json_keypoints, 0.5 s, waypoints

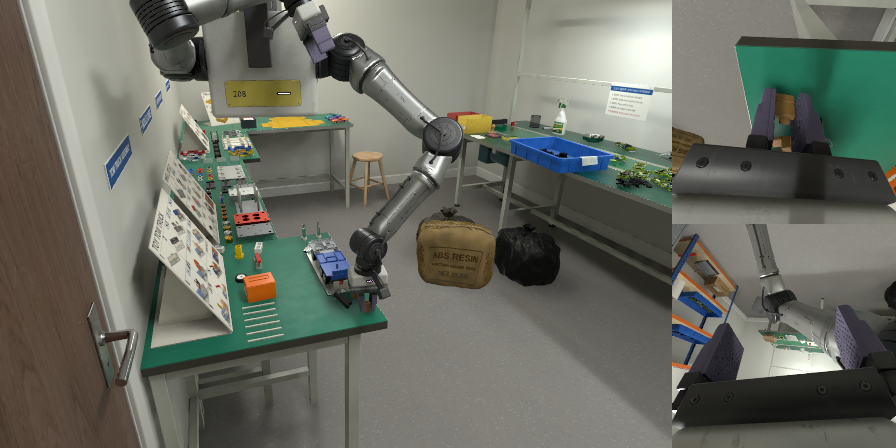R 207 166 646, 16 43 -89, -95 -16 -25, 94. L 385 268 29, -1 0 -100, 10 -99 0, 19. Base. Camera 1332 155 674, -92 3 -40, 4 100 -1
{"right": {"points": [187.6, 114.2, 753.3, 261.1, 174.8, 660.7, 152.3, 156.2, 632.3]}, "left": {"points": [386.4, 267.9, 149.5, 387.4, 248.5, 29.5, 383.5, 287.1, 29.5]}, "base": [0.0, 0.0, 0.000]}

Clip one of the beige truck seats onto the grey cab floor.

{"right": {"points": [187.7, 114.4, 753.3, 261.2, 175.0, 660.8, 152.4, 156.4, 632.3]}, "left": {"points": [336.8, 253.6, 212.1, 337.5, 243.5, 92.1, 334.9, 263.7, 92.1]}, "base": [-0.2, -0.1, 0.000]}
